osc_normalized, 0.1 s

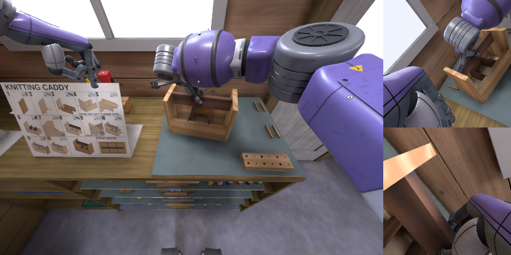R 597 -33 177, -10 -48 -87, 98 -21 0, 12, tips 16 32 124, 24 58 125, 9 59 125, -10 43 56. L 446 246 335, 0 0 -100, -82 57 0, 0, tips 21 -44 80, 17 -47 124, 6 -43 75, -10 -41 66. Base. Head 1 49. Camera 161 1 501, 66 1 -76, 1 -100 0

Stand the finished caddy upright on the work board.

[0.003, 0.004, -0.006, -0.017, 0.010, 0.000, 0.99, 0.000, 0.000, 0.000, 0.000, 0.000, 0.000, 0.000, 0.000, 0.000, 0.000, 0.000, 0.000, 0.000, 0.000, 0.000, 0.000, 0.000, 0.000, 1.00, 0.000, 0.000, 0.000, 0.000, 0.000, 0.000, 0.000, 0.000, 0.000, 0.000, 0.000, 0.000, 0.000, 0.000, 0.000, 0.000, 0.000]
